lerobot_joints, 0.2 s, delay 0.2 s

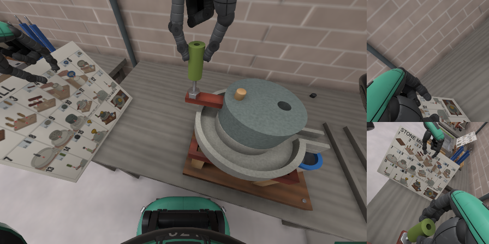R joints 96 34 -43 113 100 -94 11, 401 -22 365, -7 3 -100, 33 94 0, 19, tips 15 28 124, 25 62 126, 7 62 125, -10 43 56, -22 42 51. L joints 18 57 35 129 82 -88 1, 448 330 295, 23 -11 -97, -88 41 -26, 13, tips 15 -27 124, 15 -68 125, 7 -43 74, -10 -40 66, -22 -39 59. Torso joints 161. Base. Head 0 42. Camera 181 0 470, 57 0 -82, 0 -100 0
{"right_j1.pos": 95.9, "right_j2.pos": 33.9, "right_j3.pos": -43.4, "right_j4.pos": 113.3, "right_j5.pos": 99.7, "right_j6.pos": -94.0, "right_j7.pos": 11.0, "right_grip.pos": 20, "right_thumb_x.pos": 14.8, "right_thumb_y.pos": 27.8, "right_thumb_z.pos": 124.4, "right_index_x.pos": 24.9, "right_index_y.pos": 61.5, "right_index_z.pos": 126.2, "right_middle_x.pos": 6.6, "right_middle_y.pos": 61.8, "right_middle_z.pos": 125.2, "right_ring_x.pos": -10.0, "right_ring_y.pos": 42.8, "right_ring_z.pos": 55.8, "right_little_x.pos": -21.9, "right_little_y.pos": 42.0, "right_little_z.pos": 51.1, "left_j1.pos": 17.6, "left_j2.pos": 57.5, "left_j3.pos": 35.3, "left_j4.pos": 129.0, "left_j5.pos": 82.2, "left_j6.pos": -87.6, "left_j7.pos": 1.0, "left_grip.pos": 14, "left_thumb_x.pos": 15.0, "left_thumb_y.pos": -26.9, "left_thumb_z.pos": 123.8, "left_index_x.pos": 14.9, "left_index_y.pos": -67.5, "left_index_z.pos": 125.5, "left_middle_x.pos": 6.6, "left_middle_y.pos": -43.1, "left_middle_z.pos": 74.2, "left_ring_x.pos": -9.7, "left_ring_y.pos": -40.1, "left_ring_z.pos": 65.8, "left_little_x.pos": -21.7, "left_little_y.pos": -38.6, "left_little_z.pos": 59.2, "t1.pos": 161.4, "forward.pos": 0.0, "left.pos": 0.0, "turn_left.pos": 0.0, "pan.pos": 0.0, "tilt.pos": 42.1}

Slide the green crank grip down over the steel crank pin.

{"right_j1.pos": 94.3, "right_j2.pos": 34.6, "right_j3.pos": -43.7, "right_j4.pos": 114.7, "right_j5.pos": 99.0, "right_j6.pos": -93.0, "right_j7.pos": 10.8, "right_grip.pos": 4, "right_thumb_x.pos": 19.8, "right_thumb_y.pos": 47.8, "right_thumb_z.pos": 118.5, "right_index_x.pos": 20.9, "right_index_y.pos": 47.5, "right_index_z.pos": 121.2, "right_middle_x.pos": 6.4, "right_middle_y.pos": 55.3, "right_middle_z.pos": 122.7, "right_ring_x.pos": -10.2, "right_ring_y.pos": 43.1, "right_ring_z.pos": 55.6, "right_little_x.pos": -21.4, "right_little_y.pos": 41.5, "right_little_z.pos": 51.7, "left_j1.pos": 17.6, "left_j2.pos": 57.5, "left_j3.pos": 35.3, "left_j4.pos": 129.0, "left_j5.pos": 82.2, "left_j6.pos": -87.6, "left_j7.pos": 1.0, "left_grip.pos": 14, "left_thumb_x.pos": 15.0, "left_thumb_y.pos": -26.7, "left_thumb_z.pos": 123.9, "left_index_x.pos": 14.8, "left_index_y.pos": -67.2, "left_index_z.pos": 125.7, "left_middle_x.pos": 6.6, "left_middle_y.pos": -43.2, "left_middle_z.pos": 74.5, "left_ring_x.pos": -9.7, "left_ring_y.pos": -40.0, "left_ring_z.pos": 65.8, "left_little_x.pos": -21.3, "left_little_y.pos": -38.8, "left_little_z.pos": 58.6, "t1.pos": 161.4, "forward.pos": 0.0, "left.pos": 0.0, "turn_left.pos": 0.0, "pan.pos": 0.1, "tilt.pos": 42.1}
